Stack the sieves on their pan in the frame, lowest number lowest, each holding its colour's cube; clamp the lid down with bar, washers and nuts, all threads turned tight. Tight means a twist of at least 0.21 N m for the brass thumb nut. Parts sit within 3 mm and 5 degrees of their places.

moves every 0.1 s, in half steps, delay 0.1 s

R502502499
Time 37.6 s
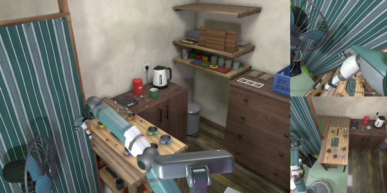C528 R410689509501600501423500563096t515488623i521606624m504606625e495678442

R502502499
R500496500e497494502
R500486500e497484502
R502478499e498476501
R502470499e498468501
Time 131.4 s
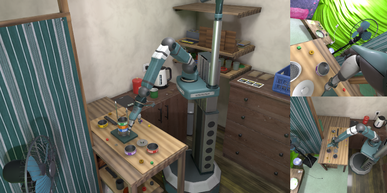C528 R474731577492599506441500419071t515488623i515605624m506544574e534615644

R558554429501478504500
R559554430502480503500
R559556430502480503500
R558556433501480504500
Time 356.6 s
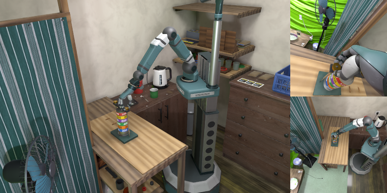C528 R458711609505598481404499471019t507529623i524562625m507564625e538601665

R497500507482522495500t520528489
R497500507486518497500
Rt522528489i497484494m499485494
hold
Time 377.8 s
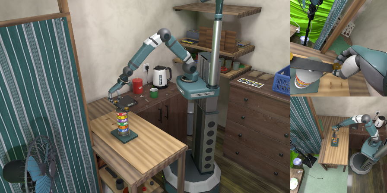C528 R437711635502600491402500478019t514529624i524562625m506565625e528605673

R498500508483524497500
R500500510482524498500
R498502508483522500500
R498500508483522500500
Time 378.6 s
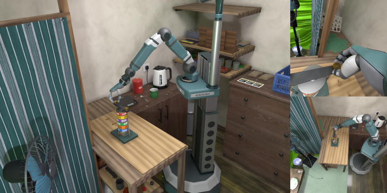C528 R437711636498595470400500506019t512530624i525563625m505565625e529604674

Rt513529488
R498500501500500500500
hold
hold
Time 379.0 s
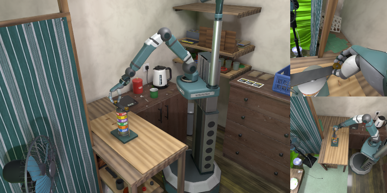C528 R437711635498595470400500506019t512530624i525563625m505565625e529604674

R499500503
R500500500500500500500
hold
Rt514529488i496486494
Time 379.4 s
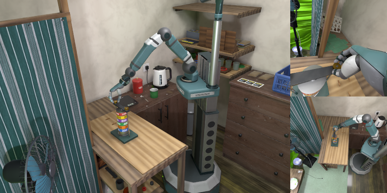C528 R437711635498595470400499505019t513530624i525563625m505565625e529604674

hold
Rt513527489
Rt506514496i499493498m500492497
Rt499500500i501500500m501500500
Rt499498500i500502500m500502500
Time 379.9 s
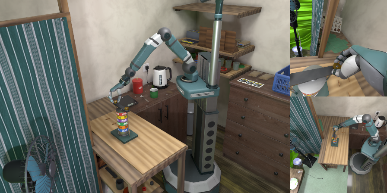C528 R437711635498595470400499505020t515529624i524563625m505566625e529604674

Rt499496500i500505500m500504500
Rt501491500i500511500m500509500
Rt501491500i499511500m501510500
Rt501494500i499506500m501505500
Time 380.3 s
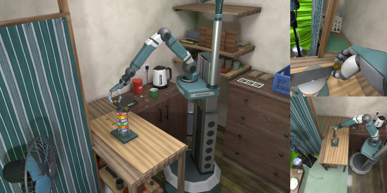C528 R437711635498595470400499505034t514523624i525571626m505573625e529604674

Rt501498500i499501500m501500500
Rt501501500
Rt501501500
Rm500499500
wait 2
R498500501504494499500
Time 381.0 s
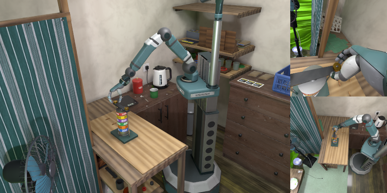C528 R437711635498595470400499505039t515520624i524574625m506574625e529604674

R497500502514484500500
R497498502522476500500
R497498499523472501500
R499498496521470502500
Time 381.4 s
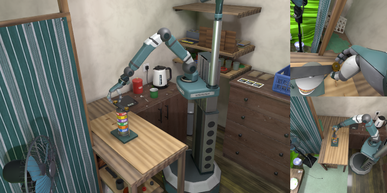C528 R436711636501598480400500493039t515520624i524574625m506574625e529604674

R501500494522470504500
R501500497522470504500
R501500497521470505500
R502500496520470508500
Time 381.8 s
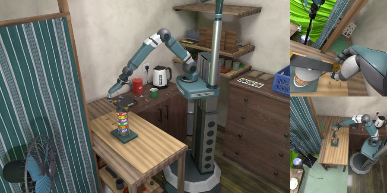C528 R436711636501600497404500471039t515520624i524574625m506574625e528605673

R502500496520470508500
R502500496518470509500
R504500495520470511500
R504500495518470512500
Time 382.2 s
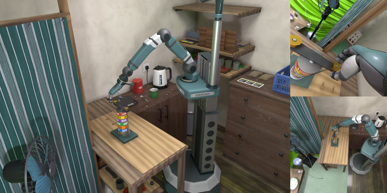C528 R436711636494599510413500451039t515520624i524574625m506574625e528605672

R505500497519470514500
R503500498514478510500
hold
R500500500501498502500
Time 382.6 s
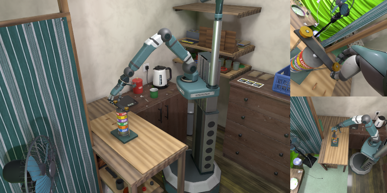C528 R437711635484597520423500436039t515520624i524574625m506574625e529605671

hold
R500500500i500498500m500499500
Rt500504500i500495500m500495500
Ri500495500
Rt500504500i500495500m500495500
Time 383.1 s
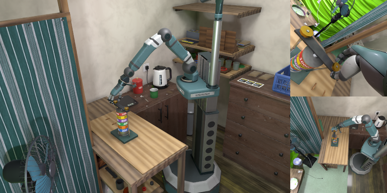C528 R437711635483597520423500436038t515520624i524573625m506574625e529605671

Rt500504500i500495500m500495500
Ri500495500m500495500
Rt500504500i500494500m500495500
Rt500504500i500499500m500495500
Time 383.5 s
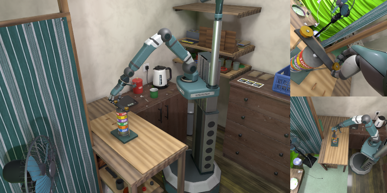C528 R437711635483597520423500436026t515525624i524566626m506566625e529605671

Rt500501500i500498500m500499500
Rt501512497i499493498m500495498
Rt502522493i498487496m500490495
Rt502520494i498488496
Rt502520494i498487496m500489496
R500500500498504497500m499490496
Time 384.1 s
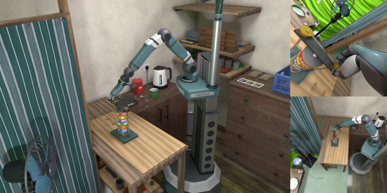C528 R437711635483597520423500436021t515528624i524564626m506563625e529605671

R498498501493514493500
R498498504489520491500t503523493i498487496m499489496
R498500504487522492500t504524492
R498498504487522492500t505526491i498486495m500488495
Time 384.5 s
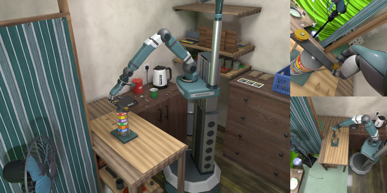C528 R437711635489598516418500442020t514528624i524563625m506563625e529605672

R498498504487522492500t506529489i497485495m500486494
R498500504487522492500t507529489
R498498504485522493500t508529489
R499498506487522495500t510529489
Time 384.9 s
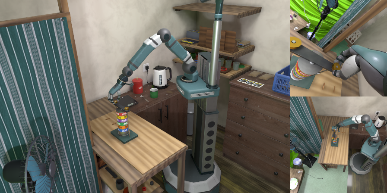C528 R436711635497600506410500457019t511528624i524562625m507563625e528605672

R499500506487522495500
R499500506487522495500
R497500507485522496500t513529489
R497500507485524496500
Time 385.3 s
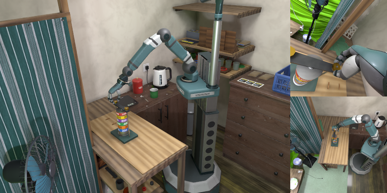C528 R436711635501600496404500471019t508528624i524562625m507564625e528605672

R498500508485524496500t516529489
R498500508485522496500
R498500508483522497500t517530489m498484493
R500500510483522497500
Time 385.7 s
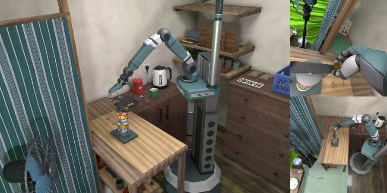C528 R436711635502599485401500486019t515528624i524561625m508565625e529605673

R500500510484522499500t508529489m498483493
R500502510483522500500
R499502513483524500500
R499500513487518499500
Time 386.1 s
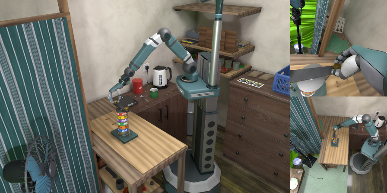C528 R436711635499596474400499501019t515528624i524560625m507565625e529604674

hold
R498500511497504499500
hold
R499500503500500500500
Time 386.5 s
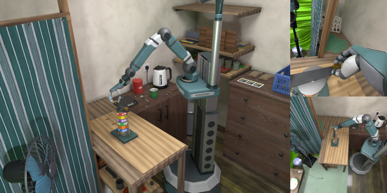C528 R436711635497595470400499506019t515529624i524560625m507566626e529604674

hold
hold
hold
hold
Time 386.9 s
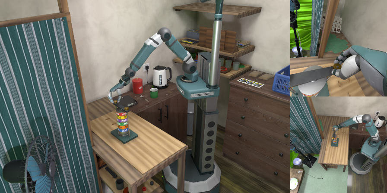C528 R437711635497595470400499505019t514529624i524560625m507566626e529604674

R499500503t506516495i499493498m499489496
Rt500502500i500499500m500499500
Rt500498500i500502500m500502500
R499500503t500496500i500504500m500504500
Rt501492500i500511500m500508500
Rt502491500i500514499m500509499
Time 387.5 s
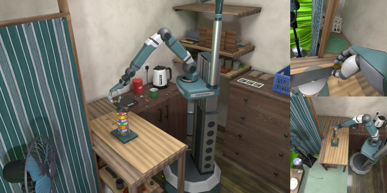C528 R437711635498595470400499505024t514526624i524563626m507568626e529604674

R499500503t501495500i499510499m499504499
Ri499504500m499500500
Rt500501500
Ri500499500
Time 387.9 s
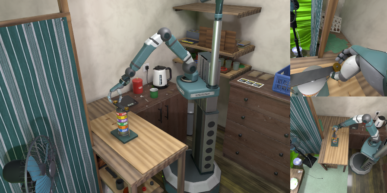C528 R436711635498595470400499506041t515519624i524575625m506575625e529604674

Ri500499500
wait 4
R500500500499502498500
R502500499
hold
hold
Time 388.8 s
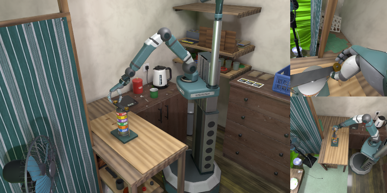C528 R437711635498595469400500507039t515520624i523574625m506574626e529604674

hold
R498498501510488500500
R497498502520478501500
R497500499523472501500
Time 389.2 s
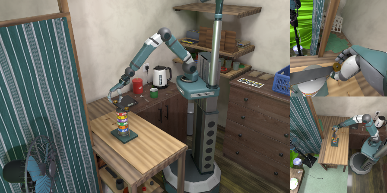C528 R436711635499596474400500501039t515520624i523574625m506574626e529604674

R499500498523470501500
R501500497524470503500
R501498494522470504500
R501500494521470505500
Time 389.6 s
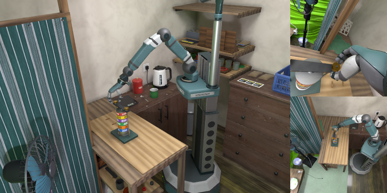C528 R436711636502600490402500480039t515520624i523574625m506574626e529605673

R502500496521470505500
R502500496520470508500
R502500496518470509500
R502500496520470511500
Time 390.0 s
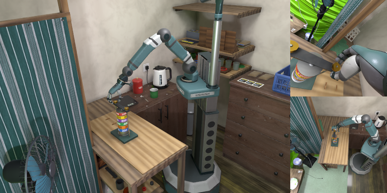C528 R437711636499600503408500461039t515520624i523574625m506574626e528605672

R504500495520470511500
R504500495518470512500
R503500498518472512500
R503502501511482509500
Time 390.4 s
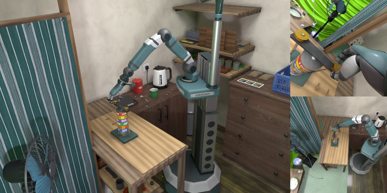C528 R437711635487598517420500440039t515520624i523574625m506574626e529605671

hold
R500500500
hold
Rt500504500i500495500m500494500
hold
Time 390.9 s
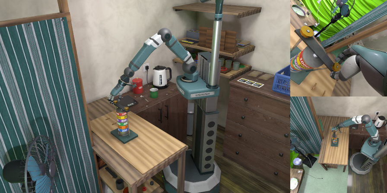C528 R437711635483597520423500436039t515520624i523574625m506574626e529605671

Rt500504500m500494499
Rt500504500i500495500m500494499
Rm500495500
Rt500504500i500495500m500496500
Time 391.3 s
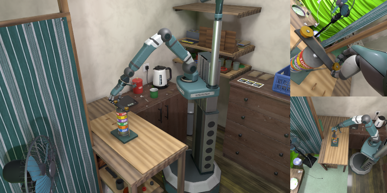C528 R437711635483597519423500436027t515525624i524568625m506566625e529605671

Rt500504500i500495500m500501500
Rt500499500i501500500m500499500
Rt501510498i499495499m500494498
Rt502519494i499491497m500489496
Rt502520494i498490497m500489496
R500500500497508495500t502520494i499489497m500489496
R498498501492516491500
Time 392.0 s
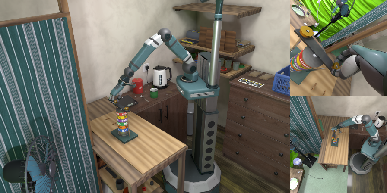C528 R437711635484597519423500436021t515528624i524565625m507564625e529605671

R498498501488520489500t502521493i498489496m499488495
R498498501486522490500t503523492i498489496m499488495
R499498503487522492500t504525492i498488496m499487495
R498498504485522493500t506528490i498487496m499486494
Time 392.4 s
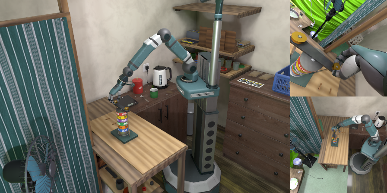C528 R437711635493599512415500448020t512528624i524563625m506564625e529605672

R498498504485522493500t507529489m499485494
R498498504485522493500t509529489
R498498504487522495500
R498498504487522495500
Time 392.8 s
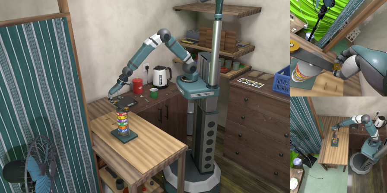C528 R437711635498600504408500460019t510528624i524562625m506564625e528605672

R499498506487522495500
R499498506485522496500t513529489
R499498506485522496500
R499500506485522496500t515529489m499484493
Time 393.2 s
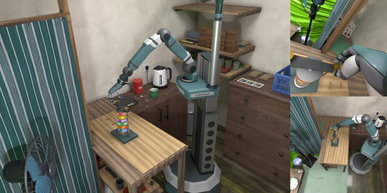C528 R437711635501600493403500476019t508529623i524562625m506564625e528605673

R499500506483524497500
R500500507483524497500t517529489i497488495
R498500508484522499500
R500500510484522499500
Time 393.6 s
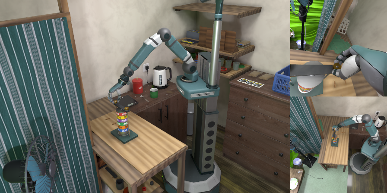C528 R437711635501598481400500491019t516529624i524561625m507565625e529605673

R500500510483522500500
R500500510483522500500
hold
hold
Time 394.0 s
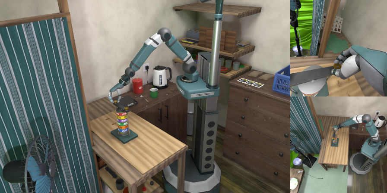C528 R437711635498595470400499505019t516529624i524561624m507566625e529604674

R498500508499504498500
hold
hold
R499500503500500500500t509528489i498490496m498481492
hold
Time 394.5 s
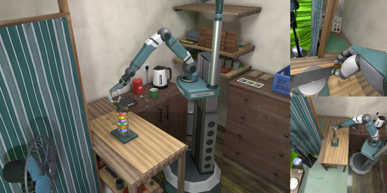C528 R437711635498595470400500506019t516529624i524561624m507566625e529604674

R499500503
hold
Rt508524492i498492497m500484494
Rt503510497i499497499m500493498
Rt500499500i500501500m500501500
Rt501497500i500503500m500503500
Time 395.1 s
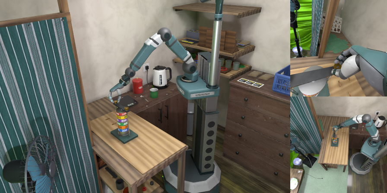C528 R437711635498595470400499505019t515529624i523561624m505566626e529604674

Rt501496500i500504500m500504500
Rt501491500i500511500m500509499
Ri501512500m501507499
Rt500496501i501508501m501503500
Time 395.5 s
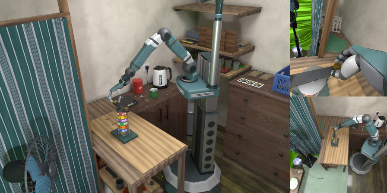C528 R436711635498595470400500506030t515524624i523566625m505571626e529604674

Rt500499500
hold
Ri500499500
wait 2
R499500503509490499500
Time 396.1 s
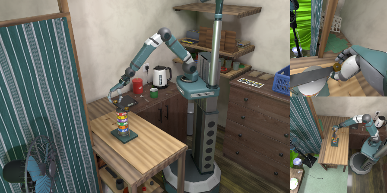C528 R436711635498595470400500506039t516519624i524574626m506574625e529604674

R499500503519478499500
R498498501523472501500
R498498497523470501500
R499500496522470504500
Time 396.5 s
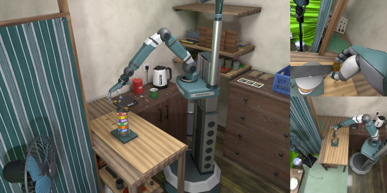C528 R436711636501598480400500494039t516519624i524574625m506574625e529604674

R501500494522470504500
R502500496521470505500
R502500496521470505500
R502500496520470508500
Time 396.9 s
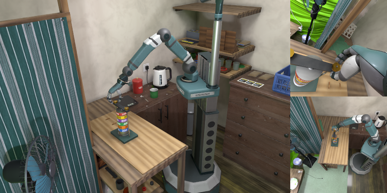C528 R436711636500600498405500469039t516519624i524574625m506574625e528605673

R502500496520470508500
R502500496520470511500
R502500496520470511500
R504500495518470512500
